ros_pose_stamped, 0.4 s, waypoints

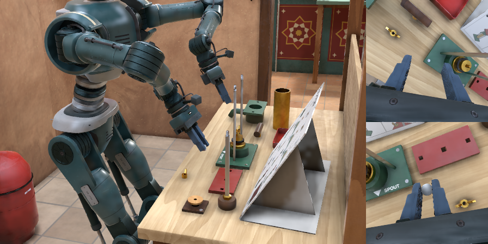R 405 -131 88, 58 -7 -81, -13 -99 -1, 17. L 425 114 160, 44 0 -90, 38 -91 19, 50. Base. Camera 743 -1389 681, -28 89 -37, 96 29 -3
right_pose: {position: {x: 0.4049, y: -0.1306, z: 0.0879}, orientation: {x: 0.950, y: -0.065, z: 0.304, w: 0.016}}
right_gripper: {position: 0.0170}
left_pose: {position: {x: 0.4250, y: 0.1139, z: 0.1603}, orientation: {x: 0.951, y: 0.211, z: 0.221, w: 0.048}}
left_gripper: {position: 0.0498}
base: {forward: 0.0000, left: 0.0000, turn_left: 0.000}

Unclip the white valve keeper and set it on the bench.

right_pose: {position: {x: 0.4004, y: -0.2143, z: 0.0372}, orientation: {x: 0.944, y: -0.125, z: 0.303, w: 0.038}}
right_gripper: {position: 0.0068}
left_pose: {position: {x: 0.4213, y: 0.0082, z: 0.1529}, orientation: {x: 0.953, y: 0.010, z: 0.303, w: 0.008}}
base: {forward: -0.0001, left: 0.0001, turn_left: 0.000}
